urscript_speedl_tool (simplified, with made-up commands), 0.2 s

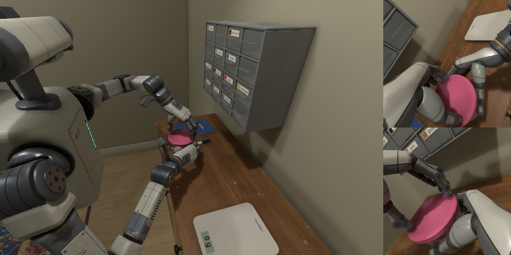R -37 472 587, -24 34 91, 96 -7 28, 88, tips 16 -7 124, 21 97 125, 4 94 126, -13 90 122, -27 91 109. L -42 417 591, 2 100 2, -95 2 32, 76, tips 15 -2 125, 21 -93 125, 4 -94 125, -13 -95 122, -27 -92 108. Camera 592, 0 55 84, 100 0 0

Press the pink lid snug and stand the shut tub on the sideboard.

right: speedl(in_tool([0.002, 0.000, -0.001, -0.01, 0.03, -0.01]), a=5)
right: rq_move(63)
right: set_thumb([0.000, 0.000, 0.000])
right: set_index([0.000, 0.000, 0.000])
right: set_middle([0.000, 0.000, 0.000])
right: set_ring([0.000, 0.000, 0.000])
right: set_little([0.000, 0.000, 0.000])
left: speedl(in_tool([0.001, 0.000, 0.025, -0.01, 0.00, 0.19]), a=5)
left: rq_move(42)
left: set_thumb([0.000, 0.000, 0.000])
left: set_index([0.000, 0.000, 0.000])
left: set_middle([0.000, 0.000, 0.000])
left: set_ring([0.000, 0.000, 0.000])
left: set_little([0.000, 0.000, 0.000])
